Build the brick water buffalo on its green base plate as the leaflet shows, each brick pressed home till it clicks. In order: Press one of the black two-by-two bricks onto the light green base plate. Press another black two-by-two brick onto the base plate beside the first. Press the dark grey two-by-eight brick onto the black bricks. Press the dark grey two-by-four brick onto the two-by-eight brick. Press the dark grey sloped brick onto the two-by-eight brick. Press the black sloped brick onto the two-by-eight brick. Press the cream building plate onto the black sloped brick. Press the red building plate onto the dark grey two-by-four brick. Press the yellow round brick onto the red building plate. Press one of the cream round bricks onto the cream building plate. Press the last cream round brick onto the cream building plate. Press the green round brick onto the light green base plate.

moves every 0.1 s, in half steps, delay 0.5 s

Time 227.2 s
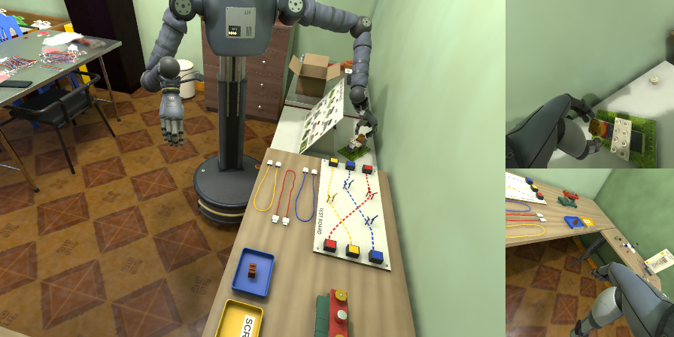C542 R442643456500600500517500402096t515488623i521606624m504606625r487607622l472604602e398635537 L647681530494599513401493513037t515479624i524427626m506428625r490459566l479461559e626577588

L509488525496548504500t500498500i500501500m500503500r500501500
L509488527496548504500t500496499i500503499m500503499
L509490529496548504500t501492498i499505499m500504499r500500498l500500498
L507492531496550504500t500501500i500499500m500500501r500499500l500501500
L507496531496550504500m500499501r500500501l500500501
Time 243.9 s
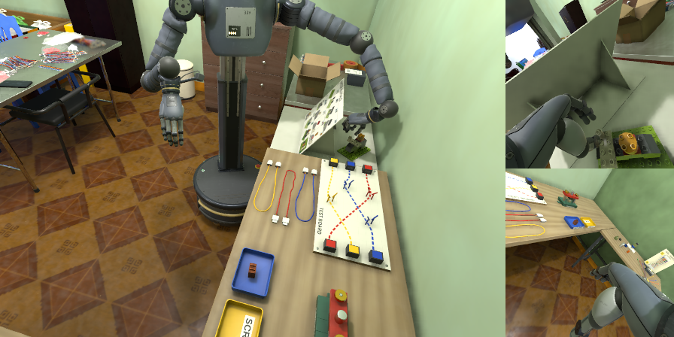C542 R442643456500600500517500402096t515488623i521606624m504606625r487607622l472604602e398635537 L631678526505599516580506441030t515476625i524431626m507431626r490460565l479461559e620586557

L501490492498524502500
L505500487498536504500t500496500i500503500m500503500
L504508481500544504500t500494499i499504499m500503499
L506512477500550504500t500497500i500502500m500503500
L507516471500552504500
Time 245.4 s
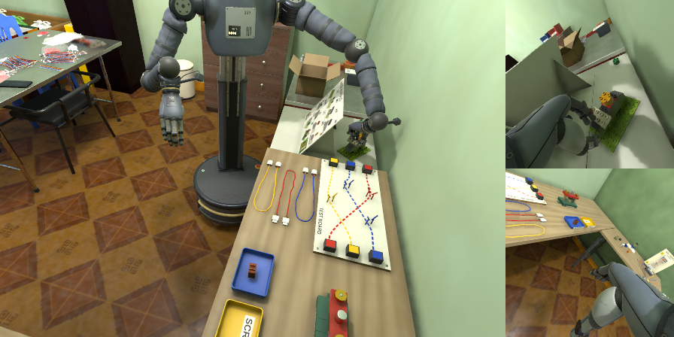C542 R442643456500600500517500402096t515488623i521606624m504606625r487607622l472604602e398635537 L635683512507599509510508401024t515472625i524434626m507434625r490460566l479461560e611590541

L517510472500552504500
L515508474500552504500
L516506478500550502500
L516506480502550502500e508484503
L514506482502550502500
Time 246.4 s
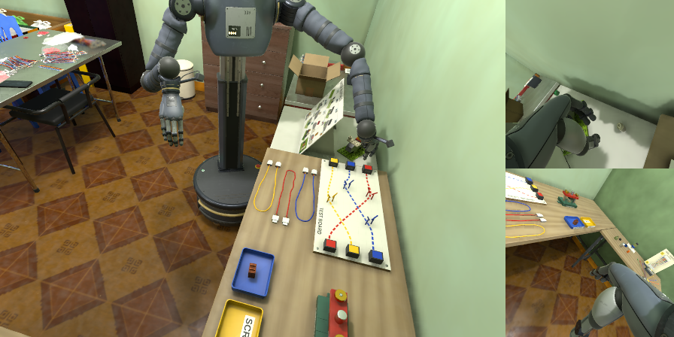C542 R442643456500600500517500402096t515488623i521606624m504606625r487607622l472604602e398635537 L644689495505600505425507434024t515472625i524434626m507434625r490460566l479461560e607591535

L509504491502550500500e519494526
L507504491504550500500e517494526
L505504491504550500500e516492522
L505504493504550500500
L504504496502550500500
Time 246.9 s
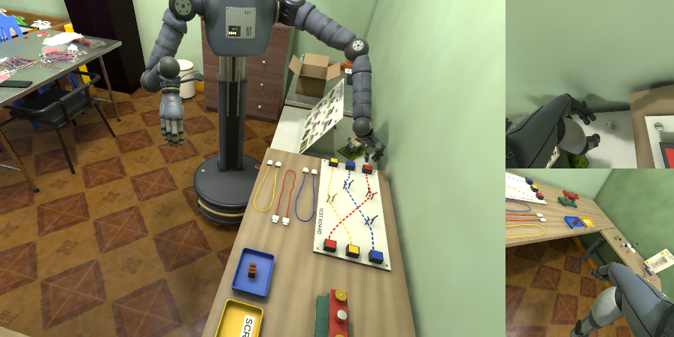C542 R442643456500600500517500402096t515488623i521606624m504606625r487607622l472604602e398635537 L647691491505600506403507476024t515472625i524434626m507434625r490460566l479461560e610588538

L502502498502544500500e517500532
L502502498502536498500
L502502500502526498500
L500500500500518500500
L500500500500510500500
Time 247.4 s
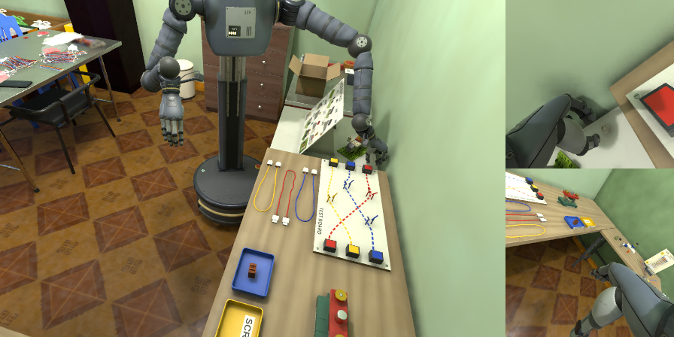C542 R442643456500600500517500402096t515488623i521606624m504606625r487607622l472604602e398635537 L649692488508599507403507522024t515472625i524434626m507434625r490460566l479461560e615586544

L500500500500506500500
hold
hold
hold
L500512500
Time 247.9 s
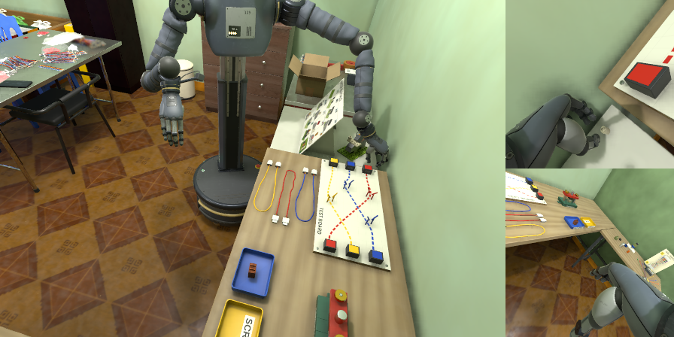C542 R442643456500600500517500402096t515488623i521606624m504606625r487607622l472604602e398635537 L650693488511599506415507552024t515472625i524434626m507434625r490460566l479461560e618585550

L502528500
L502538498
L502540498
L500534500
L500524502
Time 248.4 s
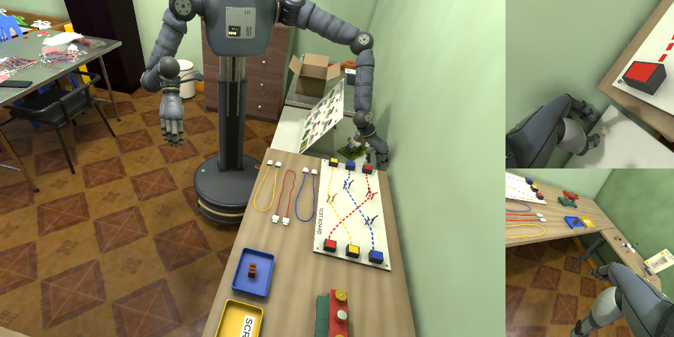C542 R442643456500600500517500402096t515488623i521606624m504606625r487607622l472604602e398635537 L650693488511599505415507553024t515472625i524434626m507434625r490460566l479461560e618586550

L500514500
L500510500
hold
hold
hold
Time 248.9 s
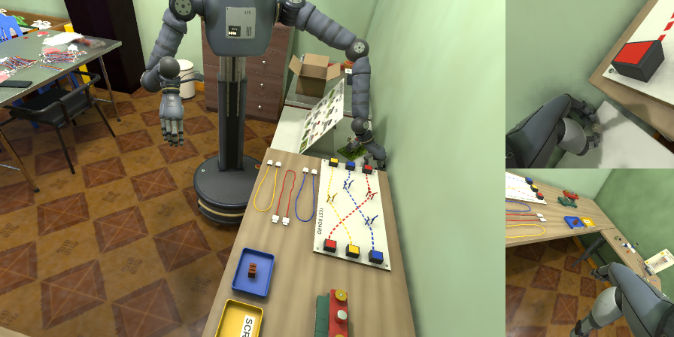C542 R442643456500600500517500402096t515488623i521606624m504606625r487607622l472604602e398635537 L650702487511599505415507553024t515472625i524434626m507434625r490460566l479461560e614593546

Lt500496500i500506500m500505500
Lt500495500i500507500
Lt500495500i500507500m500505500
Lt500495500i500507500m500506500
Lt500495500i500507500m500505500
Lt500500499i499502499m500506500
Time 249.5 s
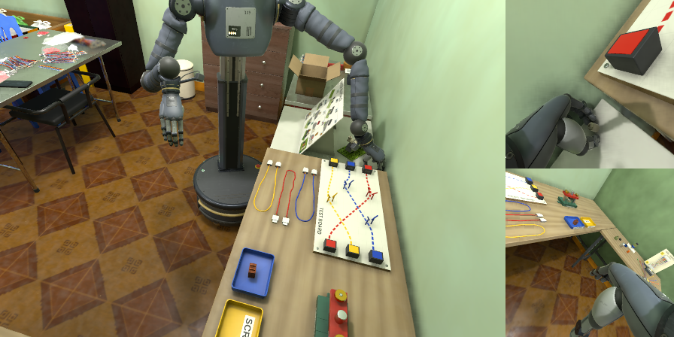C542 R442643456500600500517500402096t515488623i521606624m504606625r487607622l472604602e398635537 L650704487511599505415507553023t515472625i524434626m507434625r490460566l479461560e613594546

Lt500500499m500506499
Lt500493498i499506498m500502499
Lt501487497i499508498m499501498r500500498l500500498
Lt501486497r500500497l501500497
Lm499503498
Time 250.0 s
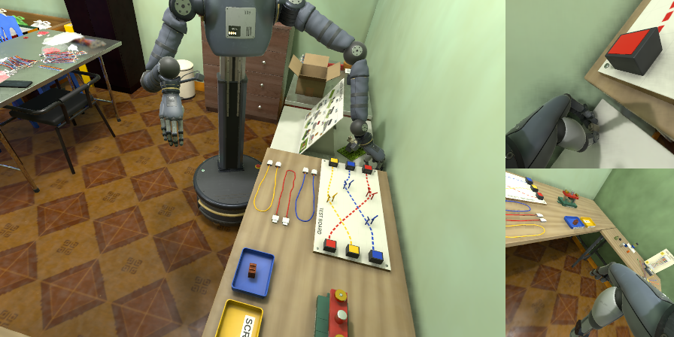C542 R442643456500600500517500402096t515488623i521606624m504606625r487607622l472604602e398635537 L650704487511599505415507553010t515467625i525443627m507443626r490460566l479461560e613594546

Lt502489498r500500497l501499497
Lt502490497r500500497
hold
Lt503489497i498508498r500500497l500500498
L500498500t503489497m500504499l500500498
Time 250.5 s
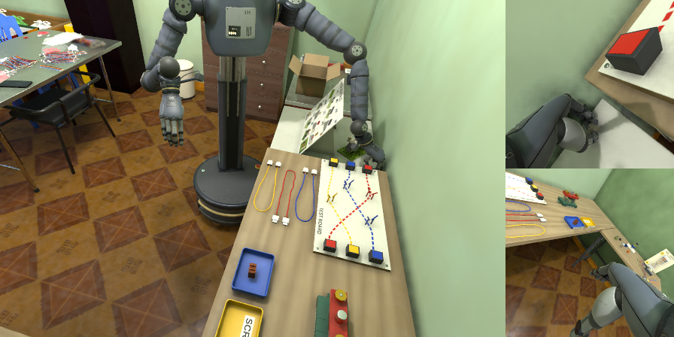C542 R442643456500600500517500402096t515488623i521606624m504606625r487607622l472604602e398635537 L650704487511599505415507553008t514466625i525443626m506444625r490460564l479461558e613594546

L500484500500498500500i498509497r500499497l500500498
L498466500500494500500l500499498
L486448499500482502500t503488496m500504498r500499498
L472440501502472504500r500499498
L460438502505466508500t503487496i497509497l500499499
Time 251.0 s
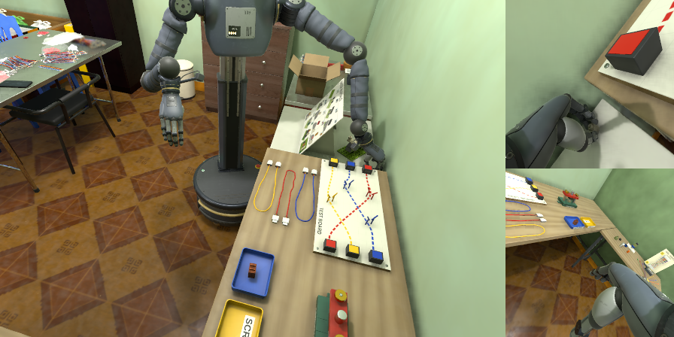C542 R442643456500600500517500402096t515488623i521606624m504606625r487607622l472604602e398635537 L650704487511599505415507553007t514466625i525443626m506444625r490460560l479460555e613594546

L454442507505464510500t503486496i497510497r499499499
L457448514505464510500r499498499
L462454522503462508500
L473460531503462506500i497510496r500499500
L482466538501462506500e509478511
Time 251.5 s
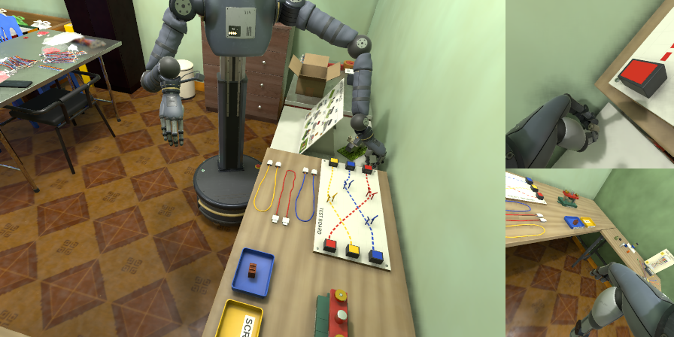C542 R442643456500600500517500402096t515488623i521606624m504606625r487607622l472604602e398635537 L647694488509599507410506542007t514466625i525444626m506445625r490459557l478459552e616587548

L493472545498462504500e512480523
L503480552498462500500
L514488559500462498500
L522494562499462494500
L529502565499464492500
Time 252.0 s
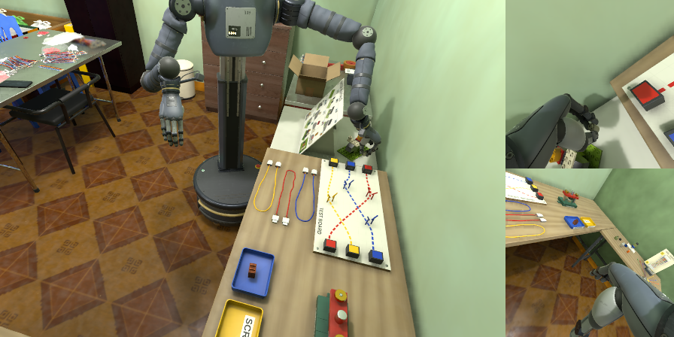C542 R442643456500600500517500402096t515488623i521606624m504606625r487607622l472604602e398635537 L637681492499599511401498510007t514466625i525444627m506445625r490457556l478458551e619579551

L530506561499464490500
L519510548501464488500
L503514532503466490500
L483514510503470494500
L471514495504474498500
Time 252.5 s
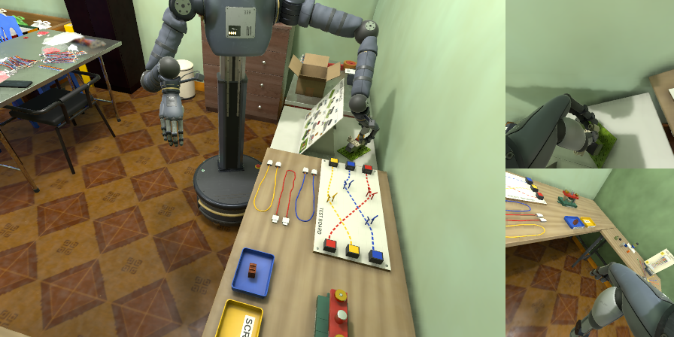C542 R442643456500600500517500402096t515488623i521606624m504606625r487607622l472604602e398635537 L639676508497600508404499472007t514466625i524443627m506445625r490457556l478458551e623576560

L477518490502482500500
L492522497
L500520502500498500500
L500514500
hold
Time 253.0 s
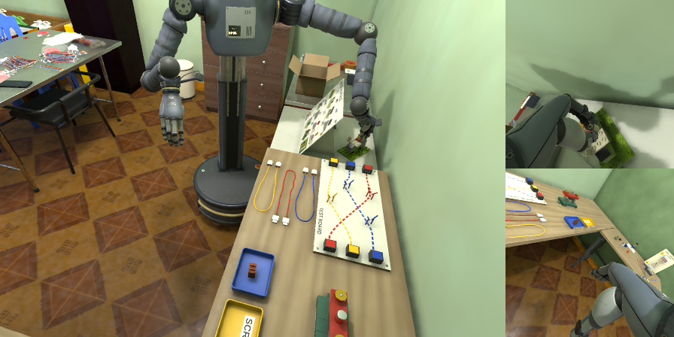C542 R442643456500600500517500402096t515488623i521606624m504606625r487607622l472604602e398635537 L641679517502600509416507446007t514466625i524443627m506445625r490457556l478458551e622578559

hold
L500500500
hold
hold
hold
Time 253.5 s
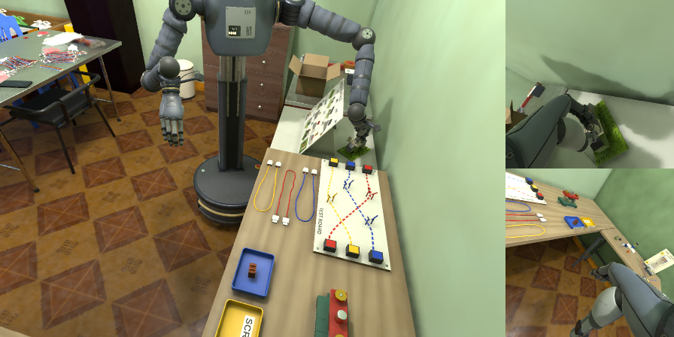C542 R442643456500600500517500402096t515488623i521606624m504606625r487607622l472604602e398635537 L638684516502600510421507439007t514466625i524443627m506445625r490457556l478458551e620582554

L498502502
L498504502500500498500
L500506504
hold
L500504502
L500504502
hold
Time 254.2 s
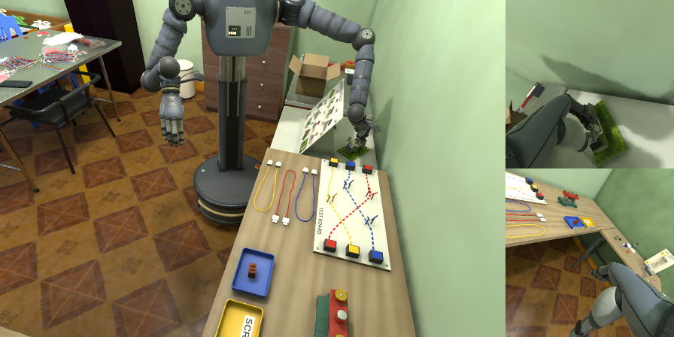C542 R442643456500600500517500402096t515488623i521606624m504606625r487607622l472604602e398635537 L638684516502600510421507440007t514466625i524443627m506445625r490457556l478458551e620582554

L498502500
L498506500
L500508500
L500510500
L500510500
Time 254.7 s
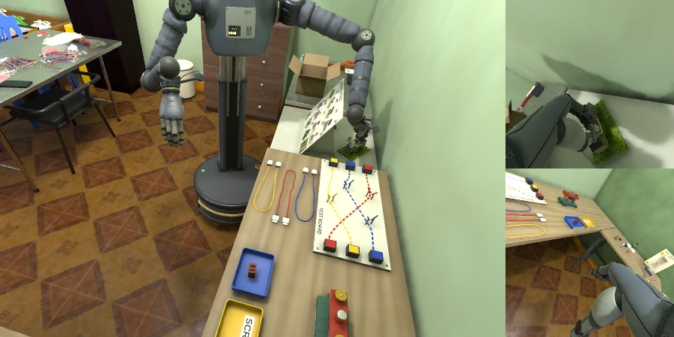C542 R442643456500600500517500402096t515488623i521606624m504606625r487607622l472604602e398635537 L638685517503600509421508440007t514466625i524443627m506445625r490457556l478458551e620583554

L500508500
hold
hold
hold
hold
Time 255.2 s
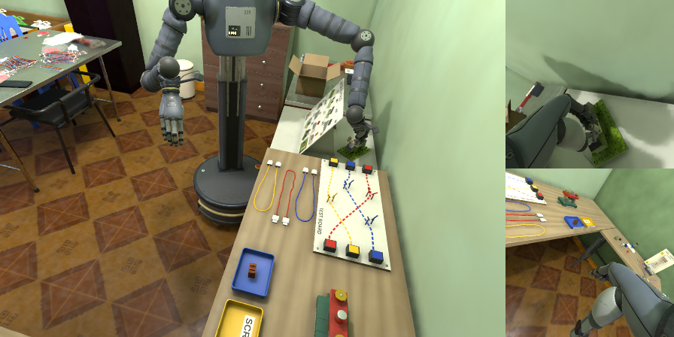C542 R442643456500600500517500402096t515488623i521606624m504606625r487607622l472604602e398635537 L638686517503600509421508440007t514466625i524443627m506445625r490457556l478458551e619584553

L500504500
L500502500t503490497i498508497m500502499
Lt501497499i499503499m500501500
Lt500501500i500499500m500499500
Lt500502500i500498500m500498500
Lt500503500i500497500m500497500
Lt500504500i500496500m500496500
L500500502t501504500i500491500m500493500r500502503l501502502
Lt501502500i500492499m500493500r500501503l500501503
